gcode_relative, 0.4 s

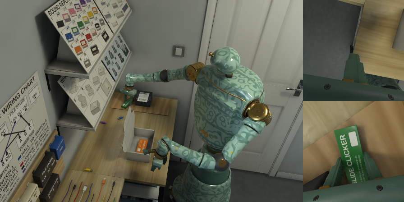R 277 -708 23, 15 7 -99, 47 -88 1, 41. L 534 11 138, 19 -16 -97, -68 -73 -1, 0. Base. Camera 1150 800 1375, -47 -64 -61, -83 56 5

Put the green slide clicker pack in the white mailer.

T1 G91 G1 X-0.3 Y-0.6 Z9.4 A0.0 B0.0 C0.0 S32.3
